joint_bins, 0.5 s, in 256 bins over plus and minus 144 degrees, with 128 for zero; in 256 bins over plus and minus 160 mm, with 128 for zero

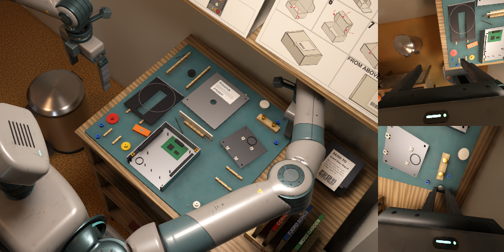R joints 95 28 -102 59 99 -84 -68, 773 -272 47, 0 0 -100, 99 13 0, 29. L joints 108 54 -86 130 -70 97 -102, 436 250 186, -1 0 -100, 0 -100 0, 128. Torso joints 570. Base. Camera -27 -510 1331, 40 32 -86, 67 -74 3

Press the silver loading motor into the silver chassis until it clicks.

127 129 128 129 128 129 128 57 128 128 128 128 128 128 128 255 128 128 128 128
